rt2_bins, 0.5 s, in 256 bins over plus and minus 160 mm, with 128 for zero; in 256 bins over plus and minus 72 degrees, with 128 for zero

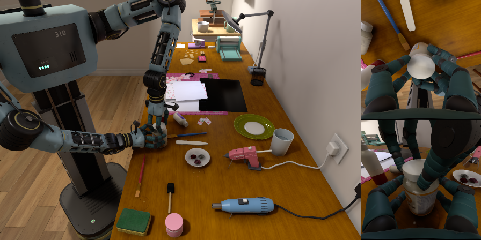R 350 240 59, 23 95 -21, 97 -24 0, 57, tips 19 -36 130, 19 37 131, -19 37 131, -19 -36 131. L 350 244 106, 0 0 -100, 47 -88 0, 38, tips 19 28 130, 19 -27 130, -19 -26 130, -19 28 131. Camera 949 -197 711, -57 54 -61, 69 72 -1

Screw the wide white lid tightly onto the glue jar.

0 128 128 128 128 128 128 159 128 128 128 128 128 128 128 128 128 128 128 128 128 128 128 128 128 128 200 128 128 128 129 128 128 129 128 128 129 128 128
